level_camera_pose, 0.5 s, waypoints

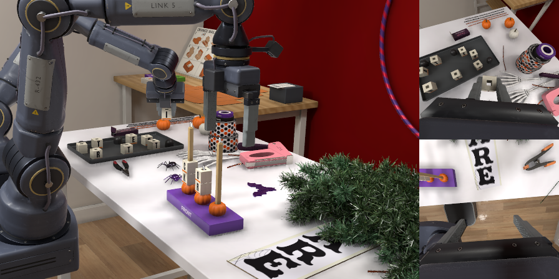R 41 268 997, 0 100 0, 54 0 -84, 110. L -122 412 1747, -1 76 65, 100 0 1, 29. Base. Camera 571, 1 27 96, 100 -3 0
R510567499500600500554500416110 L470603687499576565600500501029 B500500500

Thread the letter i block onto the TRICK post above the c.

L475592656523577560594500465024
